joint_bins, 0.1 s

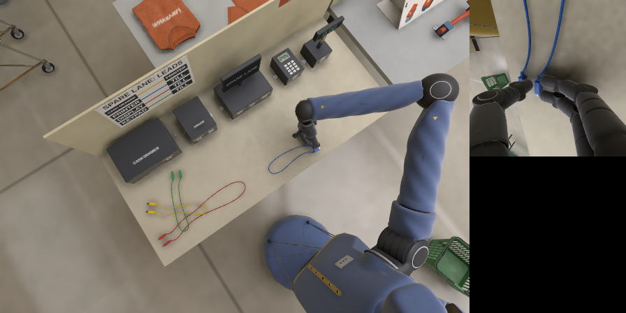R joints 123 48 -138 112 -78 30 154, 580 -412 18, -41 -4 -91, 89 -23 -39, 13, tips 0 -40 177, 15 -4 167, -15 -4 167. Torso joints 568. Base. Camera 633 99 1339, 12 -12 -99, -69 -72 1

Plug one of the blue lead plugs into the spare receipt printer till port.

127 128 128 129 128 127 129 23 128 128 128 128 128 128 128 128 128 128 128 128 128
